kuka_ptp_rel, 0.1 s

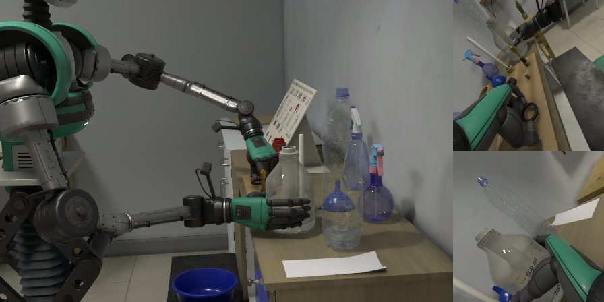R joints 15 19 -48 86 105 51 10, 565 -74 932, 87 50 0, 50 -87 1, 96, tips 15 -14 122, 21 109 122, 4 109 123, -12 109 121, -28 106 101. L joints 78 51 -101 71 128 -48 -77, 533 250 881, 5 1 -100, -26 97 0, 21, tips 17 -22 106, 17 -72 108, 6 -44 69, -10 -41 61, -22 -40 55. Torso joints 340. Base. Camera 363 -1371 1331, 5 98 -21, 100 -6 -5

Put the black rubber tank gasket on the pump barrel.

R: GRIP(93.6)
L: PTP_REL {A1 0.33, A2 0.20, A3 0.05, A4 0.36, A5 -0.22, A6 -0.20, A7 0.41}
L: GRIP(20.7)
L: SET_ring({ring_x 0.2, ring_y -0.4, ring_z 1.4})
L: SET_little({little_x 0.8, little_y 0.3, little_z 1.0})
